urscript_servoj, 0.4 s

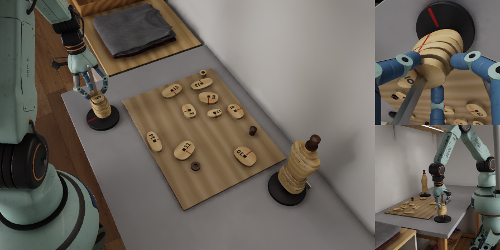R joints -47 35 108 -19 51 43, 311 270 125, -4 -33 -94, 94 30 -14, 43, tips 0 -30 147, 22 13 145, -28 16 147. Torso joints 311. Base. Camera 3 -503 961, 43 43 -80, 73 -68 2
servoj([-0.8159, 0.6090, 1.8858, -0.3361, 0.8942, 0.7470])
rq_move(178)
set_thumb([0.000, -0.030, 0.147])
set_index([0.022, 0.013, 0.145])
set_middle([-0.028, 0.016, 0.147])
set_torso([0.311])
set_base([0.000, 0.000, 0.0000])

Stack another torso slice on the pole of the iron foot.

servoj([-0.8145, 0.6199, 1.8878, -0.3400, 0.8788, 0.7513])
rq_move(170)
set_thumb([0.000, -0.033, 0.146])
set_index([0.025, 0.015, 0.145])
set_middle([-0.031, 0.017, 0.147])
